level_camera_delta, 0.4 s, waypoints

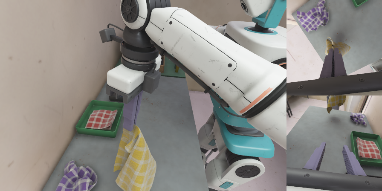R 40 447 764, -10 50 -86, -99 0 11, 50. L -21 294 286, -10 99 2, 49 3 87, 3. Base. Camera 624, 2 58 81, 100 -4 0

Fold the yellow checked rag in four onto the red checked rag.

R500500500 L509469543503532504497 B500500500
